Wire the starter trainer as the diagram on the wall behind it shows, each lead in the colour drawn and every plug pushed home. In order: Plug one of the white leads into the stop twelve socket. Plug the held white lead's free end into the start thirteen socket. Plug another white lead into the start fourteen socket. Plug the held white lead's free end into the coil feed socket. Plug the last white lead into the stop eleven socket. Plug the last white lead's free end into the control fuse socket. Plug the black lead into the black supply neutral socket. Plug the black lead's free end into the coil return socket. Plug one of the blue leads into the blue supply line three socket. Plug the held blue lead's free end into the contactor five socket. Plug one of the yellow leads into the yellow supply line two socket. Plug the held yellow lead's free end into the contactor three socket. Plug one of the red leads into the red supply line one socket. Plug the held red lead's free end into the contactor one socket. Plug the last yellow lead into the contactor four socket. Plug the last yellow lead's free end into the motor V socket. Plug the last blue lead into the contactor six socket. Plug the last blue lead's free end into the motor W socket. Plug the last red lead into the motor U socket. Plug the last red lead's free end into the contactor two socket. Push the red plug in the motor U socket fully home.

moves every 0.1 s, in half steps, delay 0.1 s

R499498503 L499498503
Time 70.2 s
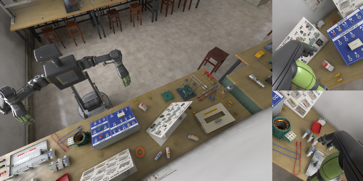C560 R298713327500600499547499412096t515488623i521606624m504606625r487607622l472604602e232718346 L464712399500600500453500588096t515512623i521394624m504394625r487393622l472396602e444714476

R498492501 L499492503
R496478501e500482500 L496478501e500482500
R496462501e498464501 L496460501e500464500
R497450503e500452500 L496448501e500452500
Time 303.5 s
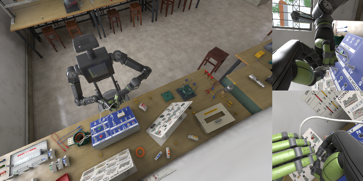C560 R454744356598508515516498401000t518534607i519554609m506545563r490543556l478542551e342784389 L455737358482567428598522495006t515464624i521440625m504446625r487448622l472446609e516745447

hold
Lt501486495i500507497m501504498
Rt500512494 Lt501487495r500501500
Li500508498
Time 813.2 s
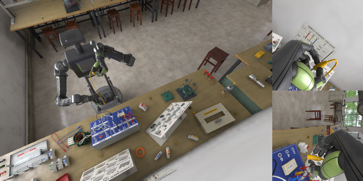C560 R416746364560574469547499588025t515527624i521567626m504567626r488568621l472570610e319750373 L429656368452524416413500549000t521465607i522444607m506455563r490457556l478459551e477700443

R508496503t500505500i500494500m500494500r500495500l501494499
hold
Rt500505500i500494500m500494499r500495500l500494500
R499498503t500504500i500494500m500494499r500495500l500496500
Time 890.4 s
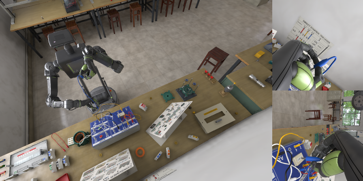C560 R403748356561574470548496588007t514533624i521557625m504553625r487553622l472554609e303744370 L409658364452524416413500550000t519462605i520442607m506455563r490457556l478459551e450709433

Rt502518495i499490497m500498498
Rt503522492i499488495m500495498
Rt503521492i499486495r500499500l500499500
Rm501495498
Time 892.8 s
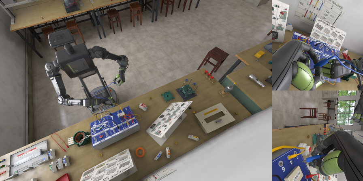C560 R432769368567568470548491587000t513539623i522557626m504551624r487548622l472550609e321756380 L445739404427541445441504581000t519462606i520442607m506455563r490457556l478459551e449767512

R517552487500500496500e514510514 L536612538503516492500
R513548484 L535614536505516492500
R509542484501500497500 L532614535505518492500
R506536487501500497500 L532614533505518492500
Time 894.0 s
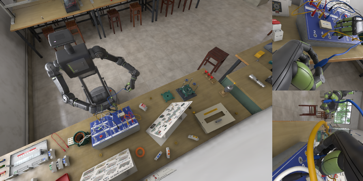C560 R437786363569566470548488587000t513539623i522557626m504551624r487548622l472550609e326759385 L459788420420551467463502593000t520463606i520442607m506455563r490457556l478459551e440774515

hold
R497496499
hold
L498498501
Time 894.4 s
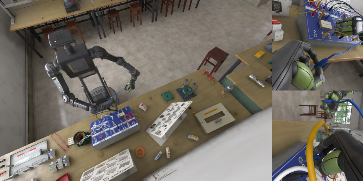C560 R437786363569566470548488587000t513539623i522557626m504551624r487548622l472550609e326758385 L459788420420551467463502593000t520463606i520442607m506455563r490457556l478459551e440774515

hold
hold
R500498504
R501502508
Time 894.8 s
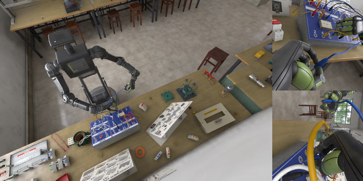C560 R437786363569566470548488587000t513539623i522557626m504551624r487548622l472550609e327758385 L460788420420551467463502593000t520463606i520442606m506455563r490457556l478459551e440774515

R501504508
R500504504
R499504503
R500504500
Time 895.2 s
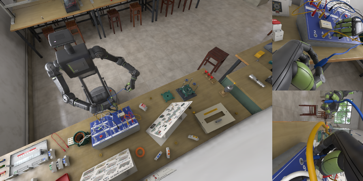C560 R438787364569566470548489587000t513539623i522557626m504551624r487548622l472550609e327759386 L460788420420551467463502593000t520463606i520442606m506455563r490457556l478459551e440774515

R500502500
hold
hold
R496498500
hold
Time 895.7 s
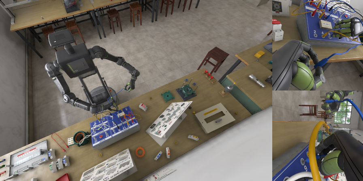C560 R438788364569566470548488587000t513539623i522557626m504551624r487548622l472550609e327759386 L460788420420551467463502593000t520463606i520442606m506455563r490457556l478459551e440774515

R497500499
R497506497501498497500
R498512494500498496500
R496518491t504514495
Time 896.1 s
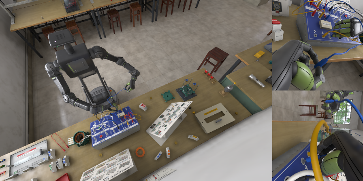C560 R438789363571565471547487587000t513539623i522557626m504551624r487548622l472550609e328759386 L459788420420551467463502593000t520463606i520442606m506455563r490457556l478459551e440774515

R498522488t504516494i498486495m500497499e506494500
R500520489t504518493i498485494m500496498e507490495
R498522488t505518493i498484494e505490496
R498520488e506492498
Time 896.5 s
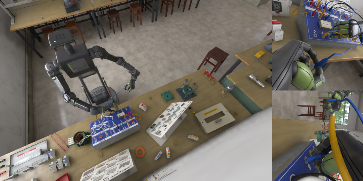C560 R439791362572564472546486588000t512542622i522559627m504552625r487547622l472550609e329758386 L459788420420551467463503593000t520463606i520443606m506455563r490457556l478459551e440774515

R498518488e506492498
R499518485e506492498
R499512487e506492498
R497516493e502498499
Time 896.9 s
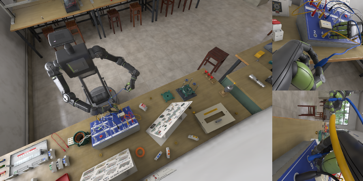C560 R439792362572564472546486588000t511544622i523560627m504552625r487547622l472550609e329756385 L459788420420551467463503593000t520463606i520443606m506455563r490457556l478459551e440774515

R496518495
R498518494
R499514492
R497504499
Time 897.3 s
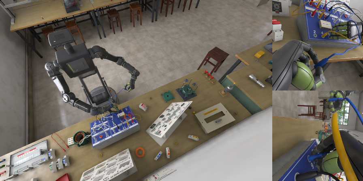C560 R439792362572564472546487588000t511544622i523560627m503552625r487547622l472550609e329756385 L459788420421551467463503593000t520463606i520443606m506455563r490457556l478459551e440774515

R496494506
R498492505
R498494505
Rt505509497i497485495m501497499 Lt501490495i500508495
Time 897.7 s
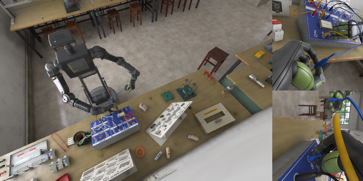C560 R439792362571565471547487587000t512543622i523559627m504552624r487547622l472550609e327757384 L460788420420551467463502593000t520463606i520443606m506455563r490457556l478459551e440774514

hold
Ri497486495
Rt504503499i498492497m500502500r500505500l499505501
Rt504493501i499501498m500509500r500511500l499513501
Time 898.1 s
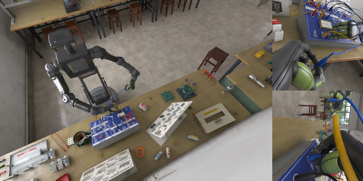C560 R439792362571564471547487587000t512542623i522559627m504552625r487548622l472550609e327757384 L460788420420551467463502593000t520463606i519443606m506455563r490457556l478459551e440774515

Rt503486501i500510499m500514501r499521502l500516500
Rt503486501i500510499m500513500r500515500
Rt502488501i500507499
Rt501492501i500501500m500503500l501505499
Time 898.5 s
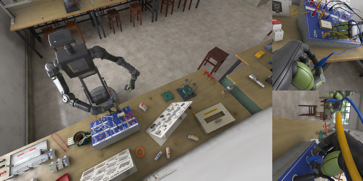C560 R439792362571564471547487587023t515528624i521568626m504566625r487566622l472566610e327757384 L460788420420551467463502593000t520463606i519442606m506455563r490457556l478459551e440774515

hold
R494494502t500498500i500499500
R484482508t500499500
R474466516t500501500
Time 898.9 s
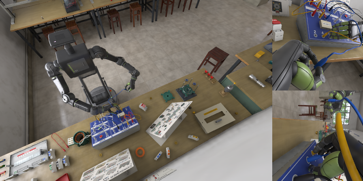C560 R438791363571564471547487587029t516523625i521567625m504567626r487567622l473570609e326757383 L460788420420551467463502593000t520463606i519442606m506455563r490457556l478459551e440774515

R469454520
R471446524t500502500
R471438530t499503500
R471434537 L490492497
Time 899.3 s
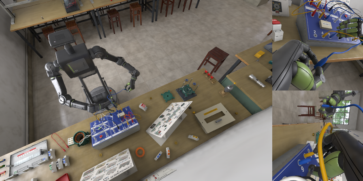C560 R432782367571564471547488587028t516524625i521567625m504567626r487567622l473570609e317757379 L459788420420551467463502593000t520463606i519442606m506455563r490457556l478459551e440774515

R468432544 L458474484498496505500t500490494i502508496
R463434550l500499501 L422456470495492510500
R458440552502498499500 L405448463493490511500
R451448553503500501500 L402448462492490512500
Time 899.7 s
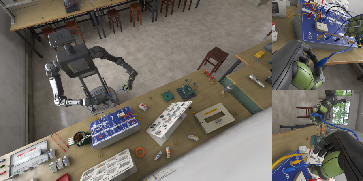C560 R426767376571564470548488587025t515527625i521567625m504567626r487567622l473569609e309754375 L449782415420546463459502591000t520463606i520442607m506455563r490457556l478459551e435777516

R440458546503502501500 L404452461492490514500
R429466540504502500500l500501499 L405456459492490514500
R420474530505504502500l499501499e431492492 L404460455493490511500e459528481
R416476526505504502500 L401462454493488511500
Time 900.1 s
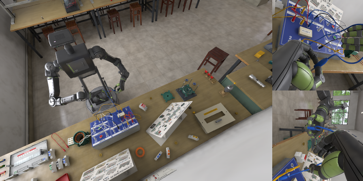C560 R412759385570565471549486586025t515527625i521567625m504567626r487567622l473569609e296752373 L429772406419537454452503588000t520462605i520442607m506455563r490457556l478459551e427782515

R412476523505504502500 L403466453492488514500
R413474518507504502500 L403470453492490514500
R413474514507504502500r500501500 L404472451492490514500
R412474510505506502500 L405476446492488514500
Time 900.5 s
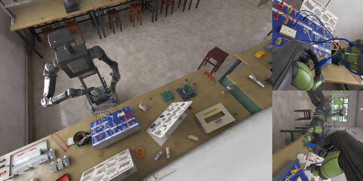C560 R394754389568567471553483583025t515527625i521567625m504567626r487567622l472570609e279750374 L408766394420527446445503583000t519462605i520442607m506455563r490457556l478459551e414789506

R412472505505506502500 L405482446492488514500e420524451
R413470501505506502500 L405486446493488511500e439514459
R415472496508506503500 L407490446493488511500e444510459
R423474495 L416492448493488511500e443506462
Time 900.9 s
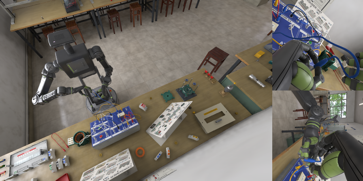C560 R375748389565570470557481580025t515527625i521567625m504567626r487568622l472570609e260744378 L388762381423517438437501578000t519462605i520442607m506455563r490457556l478459551e399793496

R456482497503502501500 L450496470t501491496i501509495e464502477
R487494501 L485498493499498503500
hold
hold
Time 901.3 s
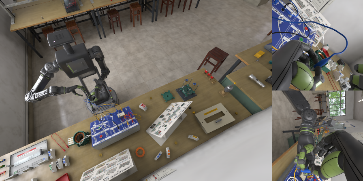C560 R366746388564571471558479579025t515527625i521567625m504567626r487568622l472570609e254741381 L378761375425512434434500575000t519462605i520442607m506455563r490457556l478459551e395793493

L503500501
hold
hold
hold
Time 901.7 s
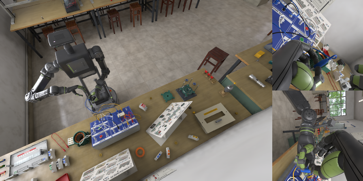C560 R366746388564571471558480579025t515527625i521567625m504567626r487568622l472570609e254741381 L379761375425512434434500575000t519462605i520442607m506455563r490457556l478459551e395793493

hold
hold
R517510487496500506500
R532522473491500510500
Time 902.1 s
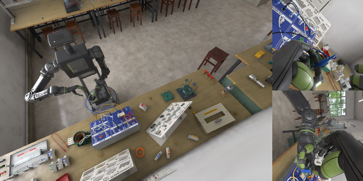C560 R367747387563571470559481579025t515527625i521567625m504567626r487568622l472570609e255741380 L379761375425512434434500575000t519462606i520442607m506455563r490457556l478459551e395793493

R538526471491500510500
R534524472492500507500
R529522476495500504500
R525516480
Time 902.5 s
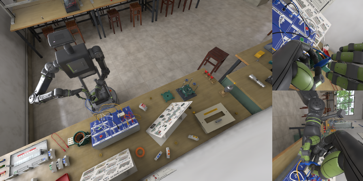C560 R375753380559573466559489580025t515527625i521567625m504567626r487568622l472570609e264744376 L379762375425512434434500575000t519462606i520442607m506455563r490457556l478459551e394793493

R523510483498502501500
R521506483
R514502492
hold
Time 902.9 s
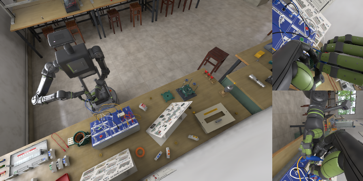C560 R379755377559573465560490579025t515527625i521567625m504567626r487568622l472570609e268745375 L379762375425512434434500575000t519462606i520442607m506455563r490457556l478459551e394793493

hold
hold
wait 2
R501500504
R502500506
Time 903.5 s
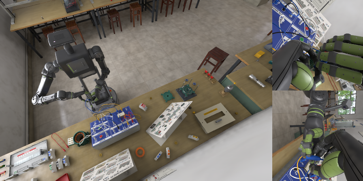C560 R379755377559573465560490579025t515527625i521567625m504567626r487568622l472570609e268745375 L379761375425512434434500575000t519462606i520442607m506455563r490457556l478459551e395793493

hold
hold
hold
R501496502
R499496503t500506500i500496500m500495500r500495500l500495500
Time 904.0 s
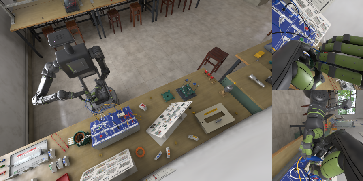C560 R379755377559573465560490579025t515527625i521567625m504567626r487568622l472570609e268745375 L379761375425512434434500575000t519462606i520442607m506455563r490457556l478459551e395793493

R499496503
Rt500506500i500496500m500494500r500495500l500495500
Rt500505500i500496500m500494500r500495500l500495500
Rt500505500i500496500m500494500r500495500l500495500
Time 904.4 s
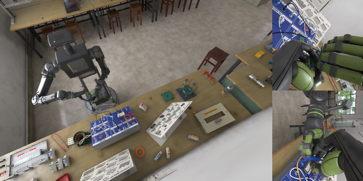C560 R379755377559573465560490579013t515533625i521562625m504560626r487562622l472564609e268745375 L379761375425512434434500575000t519462606i520442607m506455563r490457556l478459551e395793493

Rt500505500i500496500m500494500r500495500l500496500
Rt500505500i500495500m500494500r500494500l500496500
Rt500501500i500495500m500494500r500494500l500496500
Rt500505498i500498499m500498499r500495500l500494500
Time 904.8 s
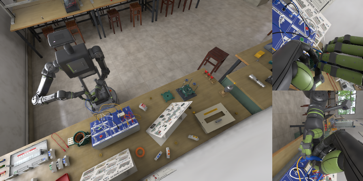C560 R379755377559573465560490579006t515536625i521559626m504554627r487555622l472558609e268745375 L379762375425512434434500575000t519462606i520442607m506455563r490457556l478459551e395793493

Rt501514495i499495498m500498498 Lt502491496i500509494
Rt502522491i499491496m500497497
Rt502523491i499489496m500495497
Rt502521492i499488496m501493497r500499500
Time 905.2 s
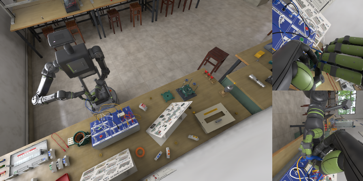C560 R379755377559573465560490579003t515539624i521559625m504555626r487552622l472554609e268745375 L379761375425512434434500575000t519462606i519442607m506455563r490457556l478459551e395793493

Rt502520492i499488495m501493496
hold
hold
Lt501495498i501505498
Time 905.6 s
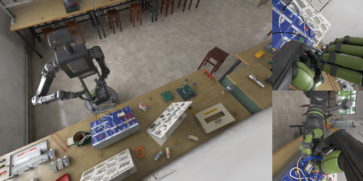C560 R379755377559573465560490579003t515539624i521559625m504555626r487551622l472554609e268745375 L379761375425512434434500575000t519463606i519442607m506455563r490457556l478459551e395793493

Lt500499500i500500501
Lt500502500i500498500
Lt500504500i499496499
Lt500507501i499494500m500501503r500501502l500501501
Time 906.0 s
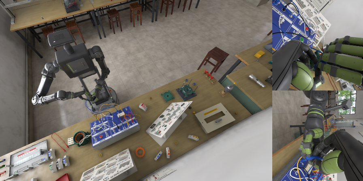C560 R379755377559573465560490579002t515540624i521559625m504555625r487551622l472554609e268745375 L379762375425512434434500575002t519465606i518440607m506455563r490457556l478459551e395793493

Lt499508501i499493500m500501507r500500504l501503503
Lt499505500i499496501m500502507r500501505l501502505
Lm500501507r500503505l500501503
L504504505m500500505r500503504l500500502
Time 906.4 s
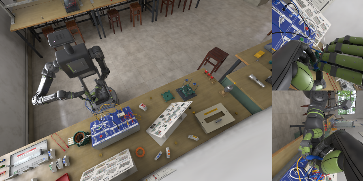C560 R379755377559573465560490579002t515540624i521559625m504555625r487551622l472554609e268745375 L379762375425512435434500575011t518472606i517433607m506457571r490458561l479461555e395793493

L509514512r500502503l500500502e532498518
L520518520r500500502e558496529
L533514530502502499500r500500502l501500502e567492537
L542508538505502496500l501500502e565486537
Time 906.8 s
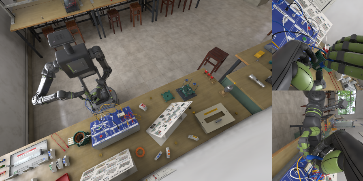C560 R379755377559573465560490579002t515540624i521559625m504555625r487551622l472554609e268745375 L383765379425513435434500575012t518472606i517434608m507457574r490460564l478461557e404792498

L550504541511504494500r500500502e569482536
R491498478496494500500 L553500538519506488500l500500502e579478522
R479496433489486498500 L550500530529510480500e589474498
R474506403483480496500 L545502522536512476500
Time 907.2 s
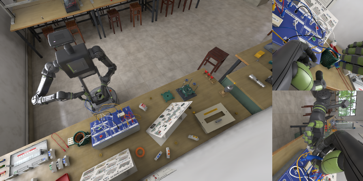C560 R377755371561571465556492583002t515540624i521559625m504555625r487551622l472554609e267744375 L394766387424528441437495578012t518472606i517434608m507457574r490460566l479461560e421787503

R482524396481478494500 L541508517538516471500
R495548403481478496500 L542510516535518469500
R509566415480480497500 L547512516528522468500
R519580431481482496500 L550516519517530472500
